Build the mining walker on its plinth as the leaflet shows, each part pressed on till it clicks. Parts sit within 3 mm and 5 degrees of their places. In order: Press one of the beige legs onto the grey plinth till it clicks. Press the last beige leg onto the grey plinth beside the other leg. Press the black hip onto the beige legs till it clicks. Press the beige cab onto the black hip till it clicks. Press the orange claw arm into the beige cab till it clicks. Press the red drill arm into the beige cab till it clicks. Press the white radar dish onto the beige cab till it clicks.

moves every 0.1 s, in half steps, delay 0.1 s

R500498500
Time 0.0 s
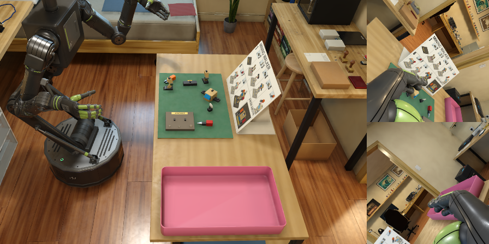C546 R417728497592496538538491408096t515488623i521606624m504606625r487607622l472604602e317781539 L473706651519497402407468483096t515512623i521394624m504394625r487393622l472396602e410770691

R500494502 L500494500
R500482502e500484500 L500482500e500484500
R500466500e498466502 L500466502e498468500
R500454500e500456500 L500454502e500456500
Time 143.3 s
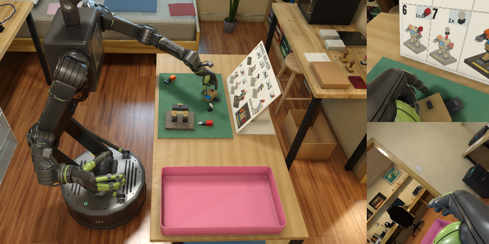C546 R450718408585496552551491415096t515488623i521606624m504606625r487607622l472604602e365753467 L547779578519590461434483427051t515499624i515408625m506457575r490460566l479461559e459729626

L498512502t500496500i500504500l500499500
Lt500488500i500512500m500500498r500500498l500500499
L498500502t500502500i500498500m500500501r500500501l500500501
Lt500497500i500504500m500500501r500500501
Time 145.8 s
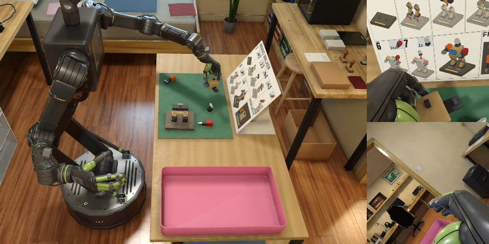C546 R450718408585496552551491415096t515488623i521606624m504606625r487607622l472604602e365753467 L546759577500590457408483465033t515486625i514422625m506455563r490458556l478458551e461719634

L488462486498536500500
L485468481498536500500
L483472479500536500500
L481476477500536500500
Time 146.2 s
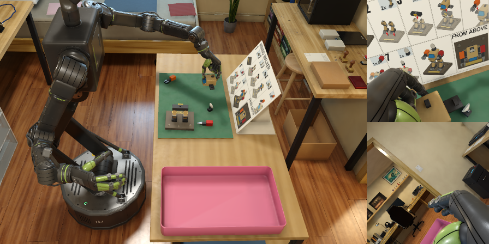C546 R450718408585496552551491415096t515488623i521606624m504606625r487607622l472604602e365753467 L542751572486590459402483496033t515486625i514422625m506455563r490458556l478458551e462715635

L479480475500538500500t501466492r500499500
L477482473500538500500
L477486473500536500500
L477490473498536500500
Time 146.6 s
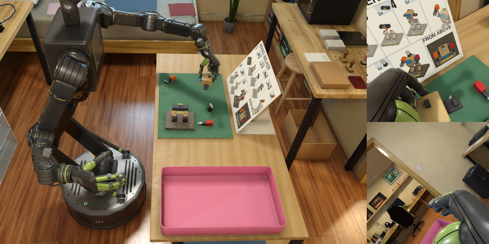C546 R450718408585496552551491415096t515488623i521606624m504606625r487607622l472604602e365753467 L538748567476590464404483520033t514486624i514422625m506455563r490457556l478458551e464714634

L475494471498536500500
L475496473500536500500
L477496471500536500500
L477496471500536500500e515490478
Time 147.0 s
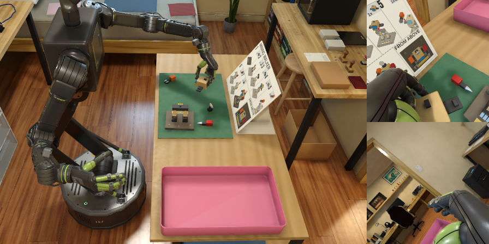C546 R450718408585496552551491415096t515488623i521606624m504606625r487607622l472604602e365753467 L532747560466590473415483549033t513486624i514422625m506455563r490457556l478458551e467714629

L475496471500538500500
L475498473500536500500
L473496471500536500500
L473496471500536500500
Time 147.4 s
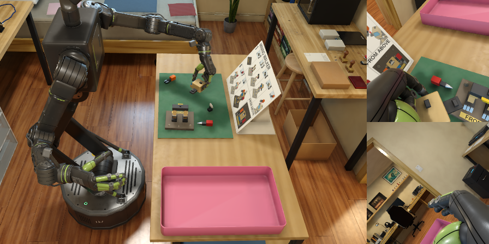C546 R450718408585496552551491415096t515488623i521606624m504606625r487607622l472604602e364753467 L527747554460590484432483571033t513486624i514422625m506455563r490457556l478458551e470712623

L473498469498536500500
L473498469498536500500t504466491
L471496469500536500500
L471498467500536498500
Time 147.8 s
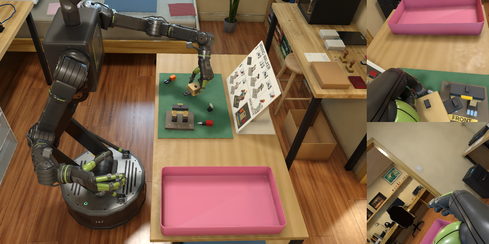C546 R450718408585496552551491415096t515488623i521606624m504606625r487607622l472604602e364753467 L522747548457590493451483585033t514486624i514422625m506455563r490457556l478458551e472712617

L469498467500538498500
L467498465500536500500
L467498463500536500500
L467498463500534500500
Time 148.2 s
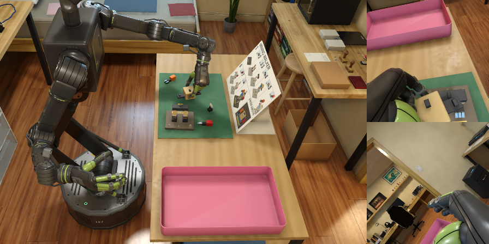C546 R450718408585496552551491415096t515488623i521606624m504606625r487607622l472604602e364753467 L514748539458591507480483597033t514486624i514421625m506455563r490457556l478458551e474711606

L467500467500530500500
L471502471500526500500
L475502475500520500500
L481502481500514500500
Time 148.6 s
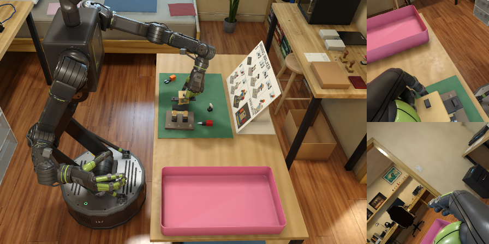C546 R450718408585496552551491415096t515488623i521606624m504606625r487607622l472604602e364753467 L508748532460590516500483598033t514486624i514421625m506455563r490457556l478458551e475710598

L486506490498508500500
L492506494
hold
L498500502500500500500
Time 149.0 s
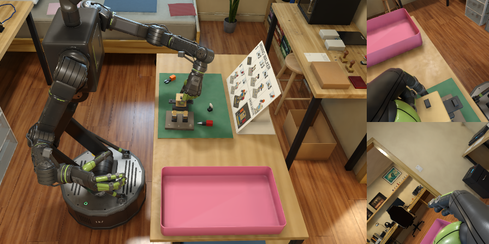C546 R450718408585496552551491415096t515488623i521606624m504606625r487607622l472604602e364753467 L507750530461590517504483599033t514486624i514421625m506455563r490457556l478458551e475711596

hold
hold
L498496502
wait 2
L498496504
hold
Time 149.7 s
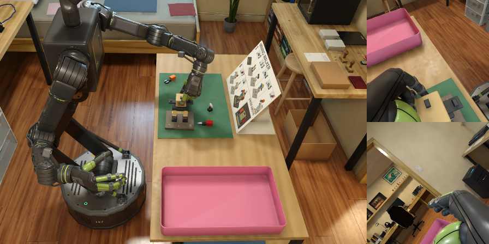C546 R450718408585496552551491415096t515488623i521606624m504606625r487607622l472604602e364753467 L507750530461590517504483598033t514486624i514421625m506455563r490457556l478458551e475711596

hold
hold
L496506502502500500500
L494512502502498500500
L496514502
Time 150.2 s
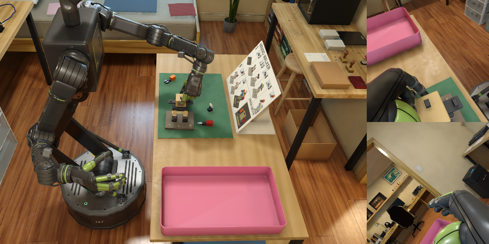C546 R450718408585496552551491415096t515488623i521606624m504606625r487607622l472604602e364753467 L506751530461590518504482598033t514486624i514421625m506455563r490457556l478458551e475711596

L498512504
L498510502
L498508502
L498506502
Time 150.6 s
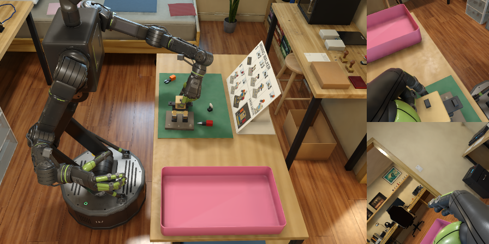C546 R450718408585496552551491415096t515488623i521606624m504606625r487607622l472604602e364753467 L506754531461590517503482598033t514486624i514421625m506455563r490457556l478458551e474713596

L498504502
L498502502
hold
hold
L496508502500502500500t505456486i506542485
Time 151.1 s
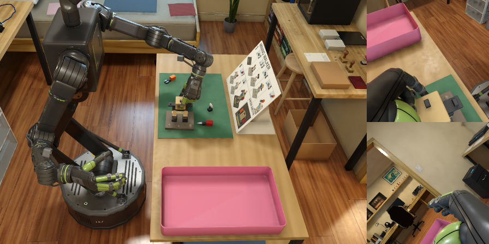C546 R450718408585496552551491415096t515488623i521606624m504606625r487607622l472604602e364753467 L506755531461590518503482598033t514486624i514421625m506455563r490457556l478458551e474713596

L496518502500504498500t506454484i507544483
L494526502t505453484i506545483e500504498
L492532504
L494536506500502500500
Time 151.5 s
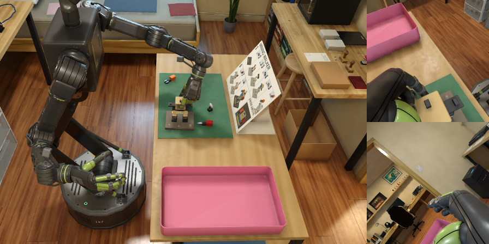C546 R449718408585496552551491415096t515488623i521606624m504606625r487607622l472604602e365753467 L506756530462591518505482598034t517488624i515423625m506455563r490457556l478458551e474712596

L492538506
L492538506
L492538506
hold
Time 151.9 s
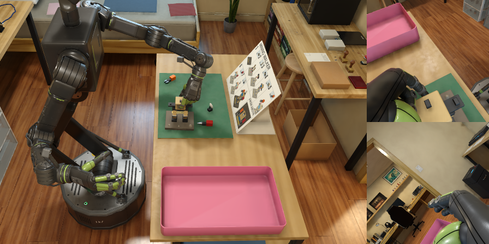C546 R449718408585495552551491415096t515488623i521606624m504606625r487607622l472604602e365753467 L506756530463591519506482598034t518489624i516424624m506455563r490457556l478458551e474712595

hold
L494526506500498502500
L496516506500496502500
L496506504
L498496504498496500500
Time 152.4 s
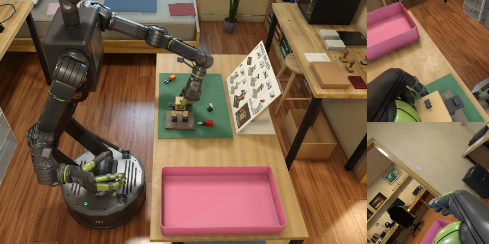C546 R450718408585496552551491415096t515488623i521606624m504606625r487607622l472604602e365753467 L507756530462590519505481598034t517488624i516424624m506455563r490457556l478458551e474712595

L498494502498496500500
L498492502
hold
L498492500
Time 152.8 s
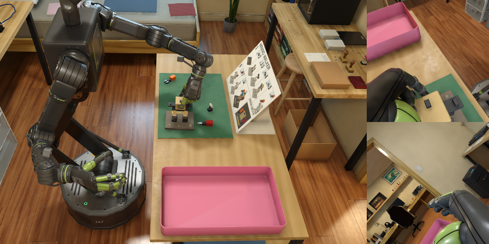C546 R450718408585496552551491415096t515488623i521606624m504606625r487607622l472604602e364753467 L506755530461590518503481598033t515486624i515422625m506455563r490457556l478458551e474713596

hold
Lt505454484i506545482
hold
hold
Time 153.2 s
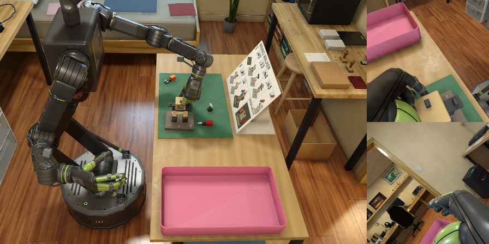C546 R450718408585496552551491415096t515488623i521606624m504606625r487607622l472604602e364753467 L506755530461590518503482598032t515486624i516422625m506455563r490457556l478458551e474713596

L498492502
L498490502
hold
hold
